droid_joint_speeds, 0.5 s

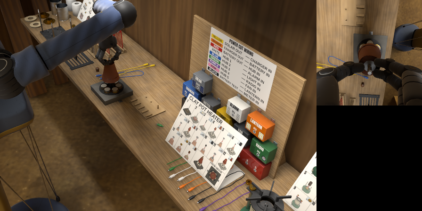R joints 105 4 -112 93 -69 14 -1, 735 149 228, 1 0 -100, -100 1 -1, 21, tips 0 -23 159, 15 20 160, -15 20 160. Torso joints 874. Base. Camera -129 -1568 1439, 45 63 -63, 82 -57 1

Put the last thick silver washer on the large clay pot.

[0.00, 0.00, 0.00, 0.00, 0.00, 0.00, 0.00, 0.81, 0.000, -0.014, 0.003, 0.000, 0.014, 0.003, 0.000, 0.013, 0.003, 0.000, 0.000, 0.000, 0.000]
